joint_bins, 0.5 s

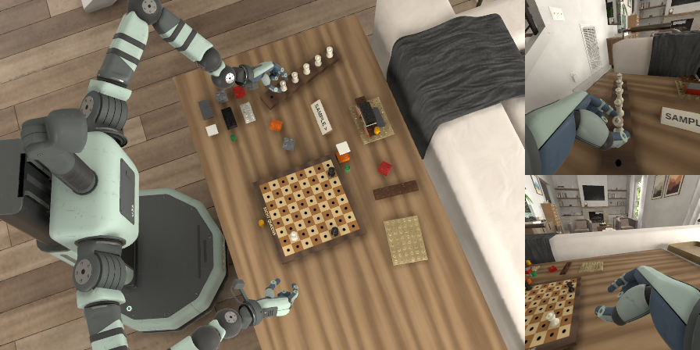R joints 119 82 53 124 23 13 -21, 509 -241 159, 26 72 -65, 94 -34 1, 18, tips 13 18 104, 13 61 105, 5 36 62, -8 33 55. L joints 128 64 16 115 13 45 10, 531 381 55, 59 -33 -74, -50 -87 -1, 18, tips 13 -18 104, 13 -60 106, 6 -37 63, -9 -34 55. Torso joints 587. Base. Camera 595 -526 1868, -7 32 -94, 99 -5 -9

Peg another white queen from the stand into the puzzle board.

128 128 128 128 128 128 128 57 128 128 128 128 128 128 128 128 128 128 128 128 128 128 128 128 128 128 128 22 128 123 128 128 136 128 128 128 128 128 128 128 128 128 128 128
